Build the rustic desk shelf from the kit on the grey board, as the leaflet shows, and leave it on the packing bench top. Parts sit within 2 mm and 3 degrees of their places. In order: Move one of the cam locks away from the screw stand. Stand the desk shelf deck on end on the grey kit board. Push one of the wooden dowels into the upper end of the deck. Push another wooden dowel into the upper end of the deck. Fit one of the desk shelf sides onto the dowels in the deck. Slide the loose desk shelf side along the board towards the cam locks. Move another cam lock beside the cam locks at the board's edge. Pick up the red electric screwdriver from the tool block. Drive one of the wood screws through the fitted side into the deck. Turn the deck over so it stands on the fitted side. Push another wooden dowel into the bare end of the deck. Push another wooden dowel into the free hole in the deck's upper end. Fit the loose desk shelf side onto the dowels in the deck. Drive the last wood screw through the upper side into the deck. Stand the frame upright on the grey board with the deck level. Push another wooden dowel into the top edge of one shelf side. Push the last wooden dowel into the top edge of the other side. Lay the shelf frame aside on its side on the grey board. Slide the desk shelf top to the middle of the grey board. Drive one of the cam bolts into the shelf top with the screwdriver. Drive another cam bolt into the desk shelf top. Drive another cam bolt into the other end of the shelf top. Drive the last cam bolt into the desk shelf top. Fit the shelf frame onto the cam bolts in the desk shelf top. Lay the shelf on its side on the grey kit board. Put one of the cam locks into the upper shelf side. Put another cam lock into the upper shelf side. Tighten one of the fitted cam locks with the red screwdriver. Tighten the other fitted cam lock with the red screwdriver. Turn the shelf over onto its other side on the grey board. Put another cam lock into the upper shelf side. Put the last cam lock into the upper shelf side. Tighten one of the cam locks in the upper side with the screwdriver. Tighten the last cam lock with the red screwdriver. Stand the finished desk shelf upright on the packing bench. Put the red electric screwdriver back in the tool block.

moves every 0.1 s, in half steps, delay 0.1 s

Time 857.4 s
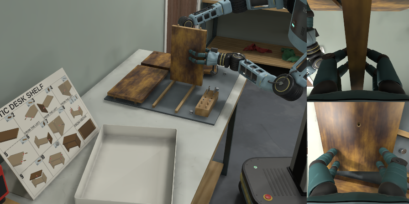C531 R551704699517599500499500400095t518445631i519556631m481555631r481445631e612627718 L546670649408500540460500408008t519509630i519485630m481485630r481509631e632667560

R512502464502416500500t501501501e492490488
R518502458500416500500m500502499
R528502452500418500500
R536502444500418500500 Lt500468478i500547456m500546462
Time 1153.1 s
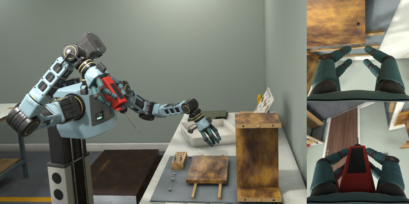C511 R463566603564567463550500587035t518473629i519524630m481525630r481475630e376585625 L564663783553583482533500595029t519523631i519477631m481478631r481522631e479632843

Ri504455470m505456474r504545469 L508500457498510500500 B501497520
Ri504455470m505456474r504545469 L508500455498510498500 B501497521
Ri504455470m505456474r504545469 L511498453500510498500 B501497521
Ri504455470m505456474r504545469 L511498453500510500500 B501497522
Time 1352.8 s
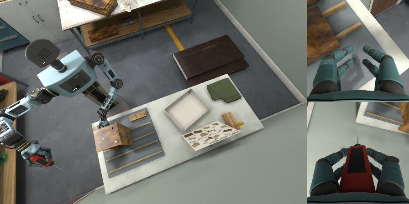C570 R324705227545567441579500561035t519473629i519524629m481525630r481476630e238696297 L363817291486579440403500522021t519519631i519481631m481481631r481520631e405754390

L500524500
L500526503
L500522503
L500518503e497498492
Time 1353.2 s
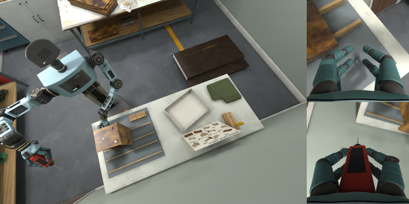C570 R324705227545567441579500561035t519473629i519524629m481525630r481476630e238696297 L363821291486579440403500523021t519519631i519481631m481481631r481520631e404754390

L500514503
L500508503
L500504503
hold
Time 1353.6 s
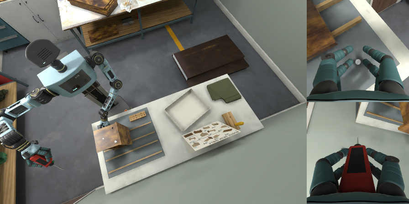C570 R324705227545567441579500561035t519473629i519524629m481525630r481476630e238696297 L363823291486579440403500523021t519519631i519481631m481481631r481520631e403754389

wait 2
Lt500495500i500506500m500505500r500495500
hold
Lt500495500m500506500r500495500
Lt500495500i500506500m500506500r500495500
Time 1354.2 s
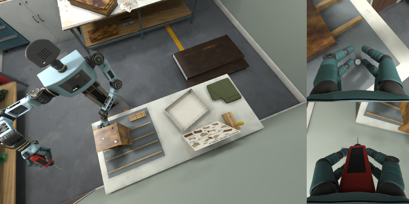C570 R324705227545567441579500561035t519473629i519524629m481525630r481476630e238696297 L363823291486579440403500523012t519514631i519486631m481485631r481516631e403754389

Lt500495500i500506500m500506500r500495500
Rt500531486i499455472m499456473 Lt500495500i500506500m500501500r500500499
Lt500495500i500506500m500500499r500500499
Li500503500m500503499r500498500
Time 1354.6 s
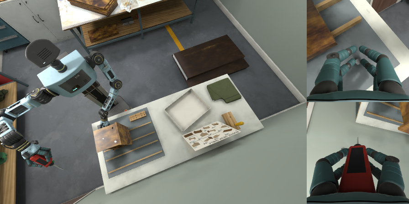C570 R324705227545567441579500561035t519473629i519524629m481525630r481476630e238696297 L363823291486579440403500523000t519509631i519492631m481487632r481515631e403754389

Lt500498498i500505497m500509497r500492498
Lt500495497i500509495m500513495r500488496
Lt500498498i500505497m500508497r500492497
Li500503499m500507498r500494498
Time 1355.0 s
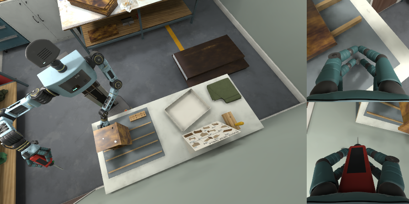C570 R324705227545567441579500561035t519473629i519524630m481525630r481476630e238696297 L363823291486579440403500523000t519507630i519495630m481488631r481514631e403754389

hold
hold
L500486503i500503498
L501472504
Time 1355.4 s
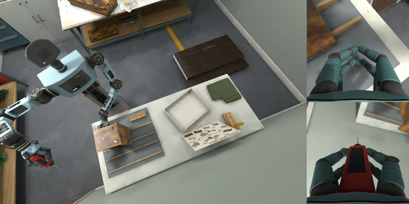C570 R324705227545567441579500561035t519473629i519524630m481525630r481476630e238696297 L363823291486579440403500523000t519507630i519494631m481488632r481514631e403754389

L499452507
L497434511
L499408516m500507497e533490512
L505388518e540486511
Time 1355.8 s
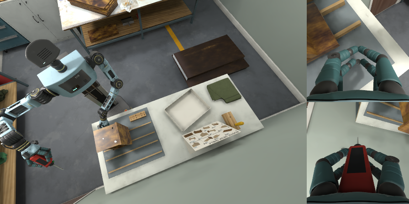C570 R324705227545567441579500561035t519473629i519524630m481525630r481476630e238696297 L363815292486579440403500523000t519507630i519494630m481488632r481514631e407754391

L513374518e544482506
L520370517501498499500e544480501
L527370515e542476496
L531372514501498496500e541472489
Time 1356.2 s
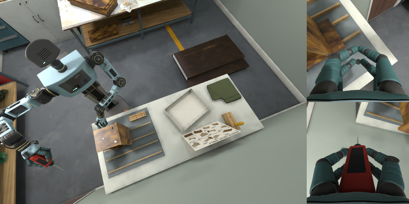C570 R324705227545567441579500561035t519473629i519524630m481525630r481476630e238696297 L365794294486579440403500522000t519507630i519494630m481488632r481514631e415750392

L533372515e538470487
L533372515e535468481
L533370515500498497500e532466478
L533370515e529464473
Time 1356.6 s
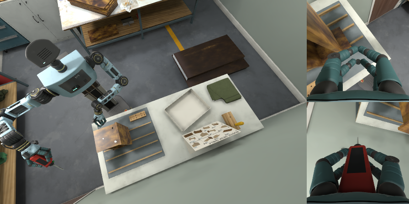C570 R324705227545567441579500561035t519473629i519524630m481525630r481476630e238696297 L371773297488579440402502522000t519507630i519494630m481488632r481514631e421745390

L533370515501498496500e526462467
L533370515e523458461
L534370514e522454457
L537372511501498499500e522452457
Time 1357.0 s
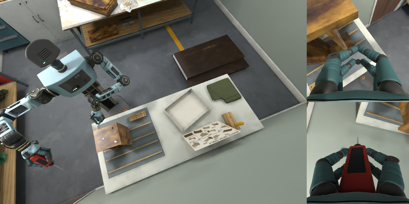C570 R324705227545567441579500561035t519473629i519524630m481525630r481476630e238696297 L377751299490580441402504521000t519507630i519494630m481488632r481514631e426739385

L554384499
L572402486501498499500
L593434467t500499500i500503499
L605464457
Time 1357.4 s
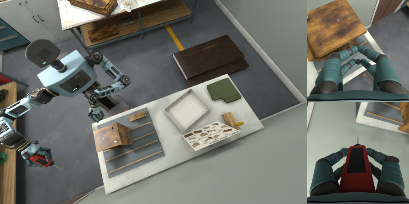C570 R324705227545567441579500561035t519473629i519524630m481525630r481476630e238696297 L386733298491581441402504520000t519507630i519494630m481488632r481514631e430731380

L608488452
L602498452
L584502459
L566502469
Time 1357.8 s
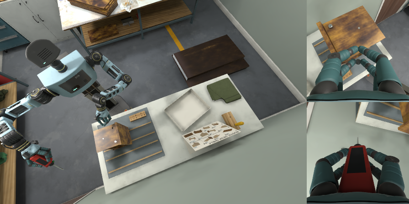C570 R324705227545567441579500561035t519473629i519524630m481525630r481476630e238696297 L404730289491581442402504520000t519508631i519494630m481488632r481514631e433727381

L539500482
hold
hold
hold
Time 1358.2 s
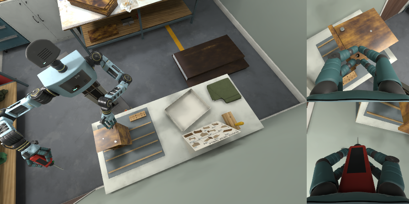C570 R324705227545567441579500561035t519473629i519524630m481525630r481476630e238696297 L410730285491581442402504520000t519508631i519494630m481488632r481514631e433726380

hold
hold
L501500504
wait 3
L499504496
L497510489
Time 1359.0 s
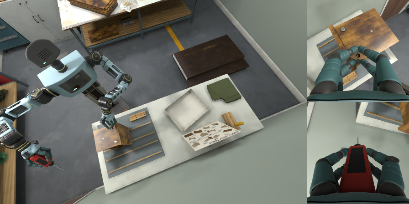C570 R324705227545567441579500561035t519473629i519524630m481525630r481476630e238696297 L411731285492581441402504520000t519508631i519494630m481488632r481514631e433727380

L495520479
L497526477499500499500
L498528484
L500524494
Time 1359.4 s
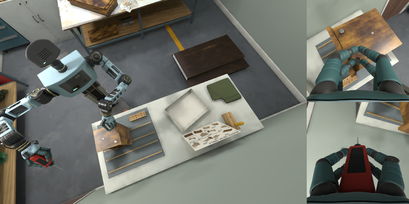C570 R324705227545567441579500561035t519473629i519524630m481525630r481476630e238696297 L410735281492581441402505520000t519508631i519494630m481488632r481514631e431727379

L501516501
L501510504
L501508504
L500506503
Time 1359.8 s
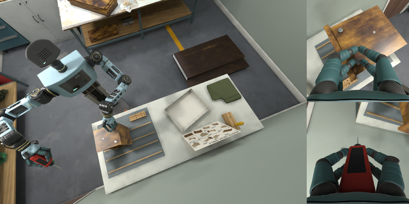C570 R324705227545567441579500561035t519473629i519524630m481525630r481476630e238696297 L410737281492580441402505520000t519508631i519494630m481488632r481514631e431728379

L500504503
L499504504
hold
hold
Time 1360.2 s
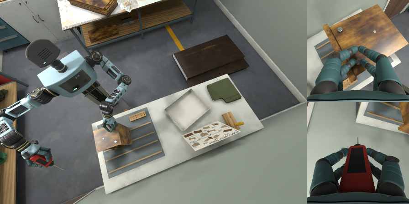C570 R324705227545567441579500561035t519473629i519524630m481525630r481476630e238696297 L410738280492580441402505520000t519508631i519494630m481488632r481514631e431729380

Lt500498499
L501500504t500500499i500500499m500505498r500495498
L501498504t500506500i500494500m500499499r500500499
Lt500510501i500489501m500494500r500504500
Lt500510501i500489501m500494500r500504500
Lm500494500r500504500
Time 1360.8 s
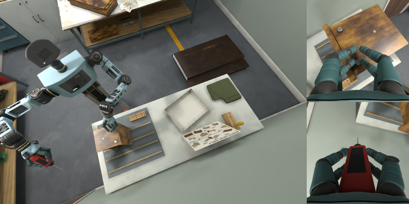C570 R324705227545567441579500561035t519473629i519524630m481525630r481476630e238696297 L410738281492580441402505520012t519515631i519487631m481485631r481516631e431729380

Lt500502500m500496500r500502500
Lm500496500
hold
Lm500496501
hold
L501494504
L501488504m500496501
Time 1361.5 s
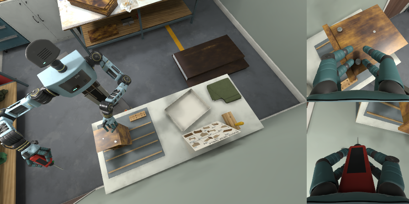C570 R324705227545567441579500561035t519473629i519524630m481525630r481476630e238696297 L410738281492580441402505520021t519519631i519482631m481482631r481519631e431729380

hold
hold
Lm500499500
hold
hold
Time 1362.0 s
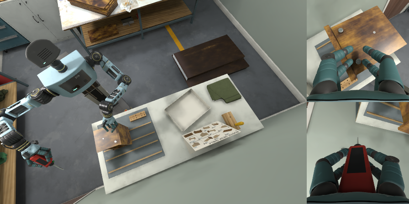C570 R324705227545567441579500561035t519473629i519524630m481525630r481476630e238696297 L410737281492580441402505520021t519519631i519482631m481480631r481519631e431728379

L499482504t500509500i500491500m500493500r500508500e504486493
L499468507
L492454523
L484456546t500502500
L474466573499500499500
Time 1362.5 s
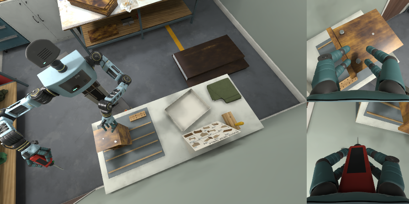C570 R324705227545567441579500561035t519473629i519524630m481525630r481476630e238696297 L409732282492580441402505520037t519527631i519474631m481473631r481526631e433726379

L470486591496504493500
L476518591485512478500
L487544577474520461500
L500566558465528447500
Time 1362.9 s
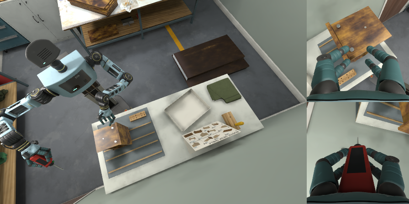C570 R324705227545567441579500561035t519473629i519524630m481525630r481476630e238696297 L405730295496578437403513523038t519527631i519473631m481473631r481527631e436731391

L505574544459532441500
L509578537458534440500e508520630
L509578534457534438500e502512630
L510578535457534438500
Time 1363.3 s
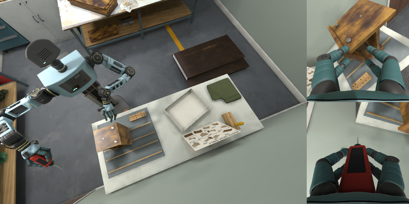C570 R324705227545567441579500561035t519473629i519524630m481525630r481476630e238696297 L407742302507560420419550531038t519527631i519473631m481473631r481527631e437735412

L510576535457534438500
L510576535457532438500
L512576534456532436500
L510574532458532434500
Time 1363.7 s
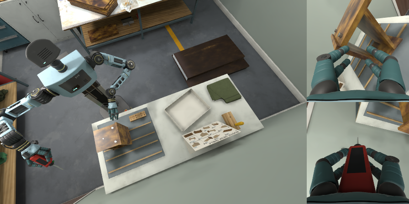C570 R324705227545567441579500561035t519473629i519524630m481525630r481476630e238696297 L409755307508535407449582526038t519527631i519473631m481473631r481527631e433737431

L508572530463532431500
L505566527476526427500
L505556521489516422500
L504542513497504419500
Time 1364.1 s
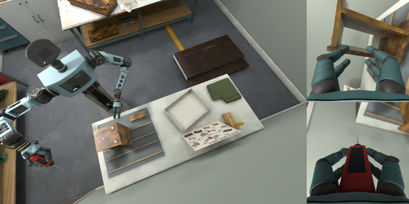C570 R324705227545567441579500561035t519473629i519524630m481525630r481476630e238696297 L410766311500514401490599514038t519527631i519473631m481473631r481527631e420745440

L503528506503496419500e493506493
L501524501507492418500
L501520501510492418500
L503522503510492418500
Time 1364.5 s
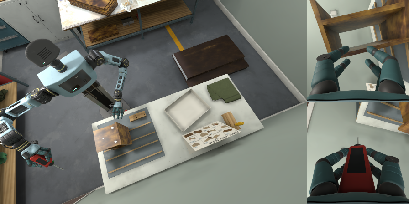C570 R324705227545567441579500561035t519473629i519524630m481525630r481476630e238695297 L411772311508514401537592516038t519527631i519473631m481473631r481527631e419746439

L503520503509492419500
L500520503509492419500
L500522503509492419500
L500522503509492419500
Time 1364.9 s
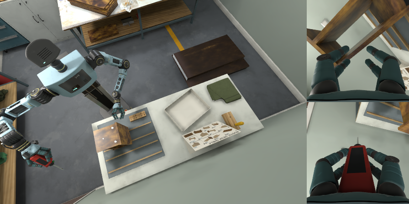C570 R324705227545567441579500561035t519473629i519524630m481525630r481476630e238695297 L411776311519512403574563523038t519527631i519473631m481473631r481527631e418748436

L503524503509492419500
L501522501509490419500
L504522499509490422500
L508524483507492435500
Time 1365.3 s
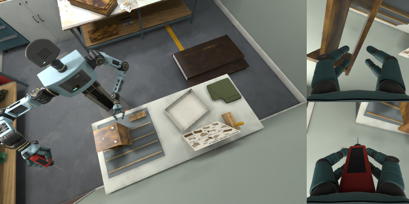C570 R324705227545567441579500561035t519473629i519524630m481525630r481476630e238695297 L412779311529505404593521529038t519527631i519473631m481473631r481527631e415751433

L514524466505496455500
L516520457504498476500
L515516462
L509508476
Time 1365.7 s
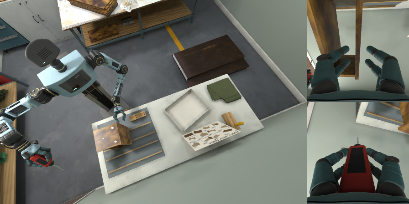C570 R324705227545567441579500561035t519473629i519524630m481525630r481476630e238695297 L414783305532500405595495532038t519527631i519473631m481473631r481527631e414754425

L506502491500500500500
hold
hold
hold
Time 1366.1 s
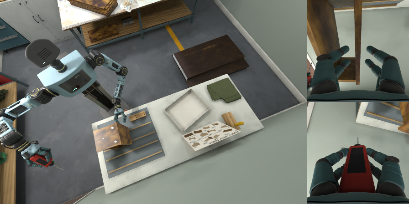C570 R324705227545567441579500561035t519473629i519524630m481525630r481476630e238695297 L415784303532500405595494532038t519527631i519473631m481473631r481527631e414754424

L504500484500498500500
L511502466
L520500442499498501500
L526500427
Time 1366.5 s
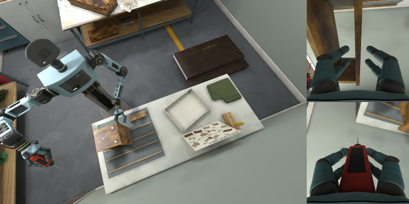C570 R324705227545567441579500561035t519473629i519524630m481525630r481476630e238695297 L416784299533500405594494533038t519527631i519473631m481473631r481527631e413755419

L530498420
L530498420
L526498433
L519498449
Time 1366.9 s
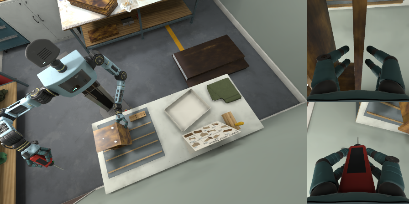C570 R324705227545567441579500561035t519473629i519524630m481525630r481476630e238695297 L421784285533499406594495533038t519527631i519473631m481473631r481527631e412755406

L511498472
hold
hold
hold
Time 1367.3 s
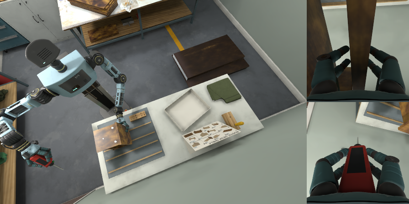C570 R324705227545567441579500561035t519473629i519524630m481525630r481476630e238695297 L423784280533500406594495533038t519527631i519473631m481473631r481527631e412754402

hold
Lt500495500i500505500m500505500r500494500
hold
Lt500495500i500505500m500505500r500494500
Lt500495500i500505500m500505500r500494500
